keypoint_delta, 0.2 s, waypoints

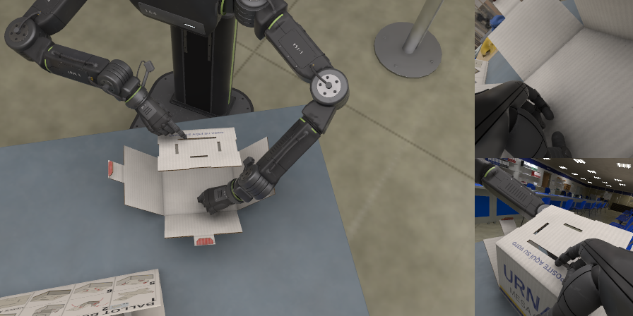R -81 1332 750, 55 83 7, 46 -23 -86, 52, tips 12 -4 104, 14 85 105, 5 37 63, -8 33 55, -18 33 50. L 26 1491 595, -1 100 4, 100 1 9, 10, tips 15 -24 88, 15 -56 89, 6 -36 61, -8 -34 54, -18 -33 49. Base. Camera 1489, 5 90 44, 100 -6 0

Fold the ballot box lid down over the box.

R500505497502499498498503506t500500500i499495501m499500500r500500500l500500500 L505498496507499502498500503t499502502i500499502m500500500r500500499l500500500 B500500500
